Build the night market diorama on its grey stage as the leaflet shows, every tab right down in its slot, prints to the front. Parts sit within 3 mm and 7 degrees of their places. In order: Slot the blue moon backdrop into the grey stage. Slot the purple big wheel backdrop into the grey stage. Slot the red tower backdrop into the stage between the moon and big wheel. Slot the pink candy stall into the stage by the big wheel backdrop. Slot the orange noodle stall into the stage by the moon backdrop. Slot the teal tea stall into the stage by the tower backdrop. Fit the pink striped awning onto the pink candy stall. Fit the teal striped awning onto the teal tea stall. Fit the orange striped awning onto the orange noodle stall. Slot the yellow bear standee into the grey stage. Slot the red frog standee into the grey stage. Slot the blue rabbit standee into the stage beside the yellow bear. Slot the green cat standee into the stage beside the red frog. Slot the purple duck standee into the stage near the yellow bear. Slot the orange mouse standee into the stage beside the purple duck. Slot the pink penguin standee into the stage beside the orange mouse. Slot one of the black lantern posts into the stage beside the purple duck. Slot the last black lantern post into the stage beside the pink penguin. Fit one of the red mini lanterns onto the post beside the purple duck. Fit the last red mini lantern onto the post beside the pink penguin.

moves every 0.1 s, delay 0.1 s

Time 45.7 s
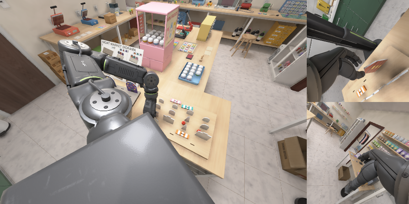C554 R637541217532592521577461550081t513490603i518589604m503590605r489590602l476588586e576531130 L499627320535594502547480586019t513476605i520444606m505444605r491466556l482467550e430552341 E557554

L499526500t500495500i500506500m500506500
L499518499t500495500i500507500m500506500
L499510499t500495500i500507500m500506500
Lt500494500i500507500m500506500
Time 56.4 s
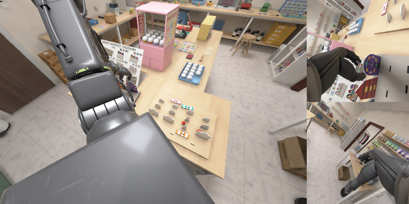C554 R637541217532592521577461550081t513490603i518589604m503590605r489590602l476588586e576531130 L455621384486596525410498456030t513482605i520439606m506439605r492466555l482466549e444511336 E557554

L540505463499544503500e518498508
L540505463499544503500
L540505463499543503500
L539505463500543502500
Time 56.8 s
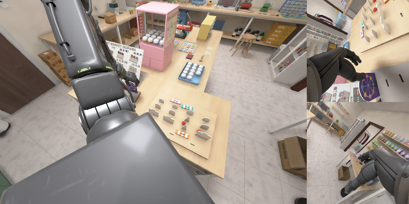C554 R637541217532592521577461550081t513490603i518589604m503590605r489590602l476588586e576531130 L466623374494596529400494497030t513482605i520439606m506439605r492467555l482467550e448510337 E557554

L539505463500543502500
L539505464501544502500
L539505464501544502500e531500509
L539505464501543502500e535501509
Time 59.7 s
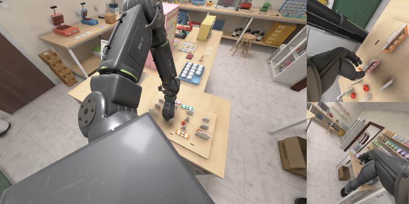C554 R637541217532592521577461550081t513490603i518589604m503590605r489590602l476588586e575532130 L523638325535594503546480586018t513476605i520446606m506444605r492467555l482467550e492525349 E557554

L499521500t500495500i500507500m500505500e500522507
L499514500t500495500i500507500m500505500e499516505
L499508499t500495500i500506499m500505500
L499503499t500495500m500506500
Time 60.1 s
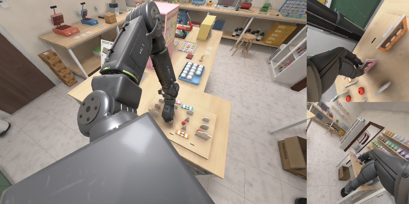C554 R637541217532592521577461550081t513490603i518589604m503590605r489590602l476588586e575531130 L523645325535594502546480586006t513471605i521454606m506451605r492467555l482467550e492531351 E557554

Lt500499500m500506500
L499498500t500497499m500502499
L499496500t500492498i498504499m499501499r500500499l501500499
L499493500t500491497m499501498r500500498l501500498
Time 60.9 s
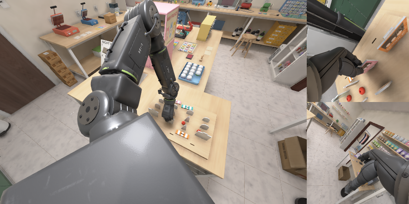C554 R637541217532592521577461550081t513490603i518589604m503590605r489590602l476588586e575532130 L523642325535594503546480586000t512469605i520457606m505455605r492467553l482467548e490528350 E557554

L499484499e492490498
L499487500t502493498m500503498r500499498l500499499e492492499
L499490500e492496500
Le495498500
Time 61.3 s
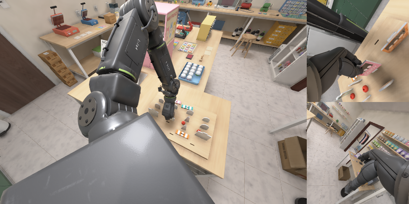C554 R637541217532592521577461550081t513490603i518589604m503590605r489590602l476588586e575532130 L523637325535594503546480586000t512469605i520457606m505455605r492466550l482467546e487525349 E557554

L499496500
hold
hold
hold
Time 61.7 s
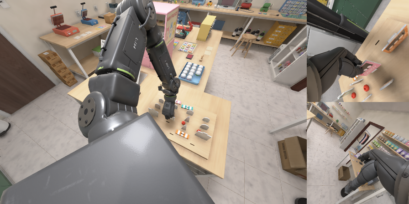C554 R637541217532592521577461550081t513490603i518589604m503590605r489590602l476588586e575531130 L523635325535594503546480586000t512469605i520457606m506455604r492466550l482466546e487524349 E557554

L499490499500497500500
L498480499500493500500
L496468502500487501500
L491462505499482501500
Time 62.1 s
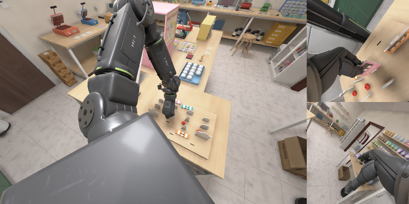C554 R637541217532592521577462550081t513490603i518589604m503590605r489590602l476588586e575531130 L523630325535594505541480589000t512469605i520457606m506455604r492466550l482466546e483520348 E557554

L484462511498474501500
L476467516497467501500
L471476520497461501500
L469485523497458500500
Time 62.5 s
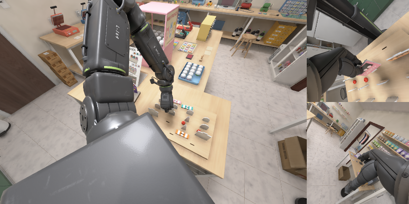C554 R637541217532592521577461550081t513490603i518589604m503590605r489590602l476588586e575532130 L518620330532594512515482597000t512469605i520457606m506455604r492466550l482466546e472513345 E557554

L468493524497457500500
L468499524497457500500
L468502524497457500500
L467505525497457499500
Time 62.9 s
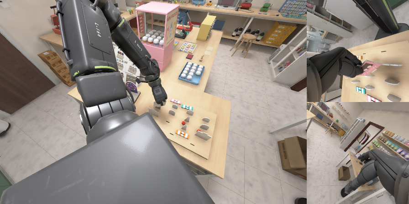C554 R637541217532592521577461550081t513490603i518589604m503590605r489590602l476588586e576531130 L506618339522595523463486592000t512469605i520457606m506455604r492466550l482466546e451511340 E557554

L467506525497457499500
L467506525497458499500
L467506525498458499500
L467506525498458498500
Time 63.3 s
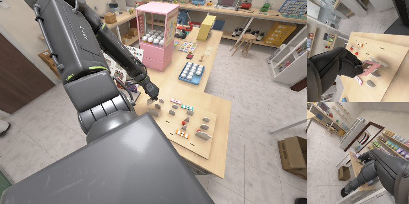C554 R637541217532592521577461550081t513490603i518589604m503590605r489590602l476588586e576531130 L496620347512595528424490565000t512469605i520457606m506455604r492466550l482466546e439513335 E557554

L467507525499457498500
L467507525499457498500
L467507524499457498500
L467506525499457498500
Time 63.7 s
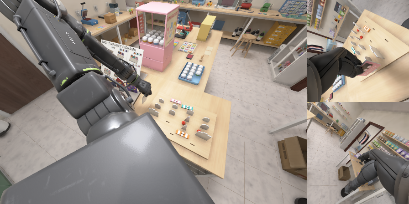C554 R637541217532592521577461550081t513490603i518589604m503590605r489590602l476588586e576531130 L485622356500596529403494522000t512469605i520457606m506455604r492466550l482466546e428517328 E557554

L468506525500458497500
L468506525500458497500
L468506525501457497500
L467506526501457498500
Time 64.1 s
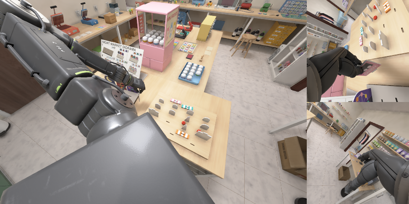C554 R637541217532592521577461550081t513490603i518589604m503590605r489590602l476588586e576531130 L475624364490596526403497475000t512469605i520457606m506455604r492466550l482466546e417524321 E557554

L467506526501457498500
L467506526502457498500
L468507526502457498500
L468509527503457498500
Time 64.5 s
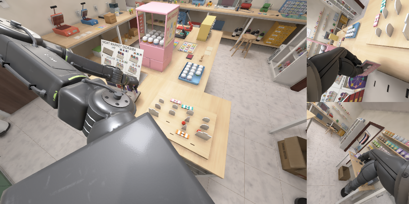C554 R637541217532592521577461550081t513490603i518589604m503590605r489590602l476588586e576531130 L464627372482596520426500433000t512469605i520457606m506455604r492466550l482466546e410533316 E557554

L468515527503458498500
L470521525503460499500
L477524520503467499500
L484524514503476500500
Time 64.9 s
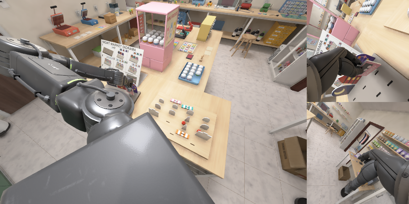C554 R637541217532592521577461550081t513490603i518589604m503590605r489590602l476588586e576531130 L455633380477597512462502408000t512469605i520457606m506455604r492466550l482466546e409543318 E557554

L491521508502485501500
L496515504501492501500
L499509501501496500500
L499505500
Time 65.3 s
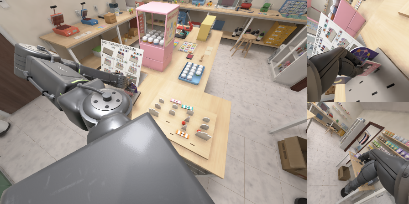C554 R637541217532592521577461550081t513490603i518589604m503590605r489590602l476588586e576531130 L452639382475596510474504403000t512469605i520457606m506455604r492466550l482466546e411548321 E557554

hold
hold
hold
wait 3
L500499499
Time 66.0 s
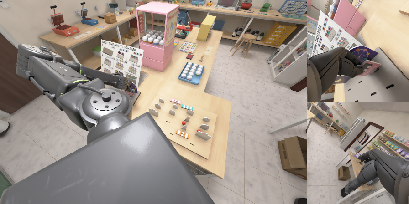C554 R637541217532592521577461550081t513490603i518589604m503590605r489590602l476588586e576531130 L452640382475596511475504403000t512469605i520457606m506455604r492466550l482466546e411548321 E557554

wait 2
L501502500
L501504500
L501506500
L500506500t502494498m499503499r499499499l500500499
L500506499
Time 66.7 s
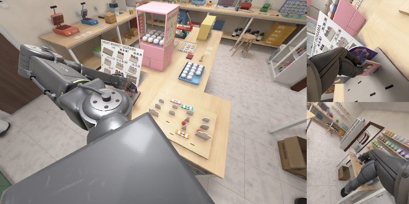C554 R637541217532592521577461550081t513490603i518589604m503590605r489590602l476588586e576531130 L453641382475596511475504403000t512469605i520457606m506455604r492466550l482466546e412549322 E557554

L499506499
L499506499
L499507500
L500506500
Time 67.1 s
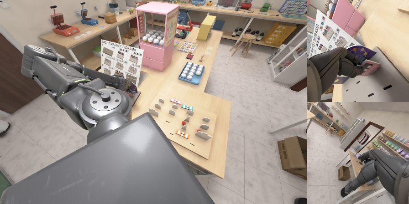C554 R637541217532592521577461550081t513490603i518589604m503590605r489590602l476588586e576531130 L453643382475596511475504403000t513469604i520457606m505455605r491465549l482466545e413550323 E557554

L500504500
L500503499
hold
hold
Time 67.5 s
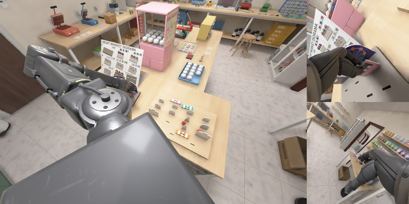C554 R637541217532592521577461550081t513490603i518589604m503590605r489590602l476588586e576531130 L453644382475596511475504403000t512469604i520457606m505455604r491465549l482466545e413550324 E557554

hold
L499501499503500499500t501497499i500502499m500501500
L499500499506500498500t500499500i500499500m500501500
L498500498509500497500t500501500m500499500
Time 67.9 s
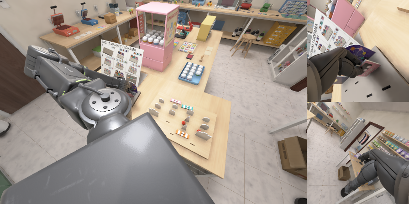C554 R637541217532592521577461550081t513490603i518589604m503590605r489590602l476588586e576531130 L453644382475596512475506403001t512470604i520457605m505455605r491465549l482466545e413550324 E557554

L498499498511500496500t500502500i500498500m500498500
L499498498512500496500t500502500i500498500m500497500
L499495498511500495500t500503500i500497500m500497500
L500487498508500496500t500508500i500487500m500491500r500500502l500500501
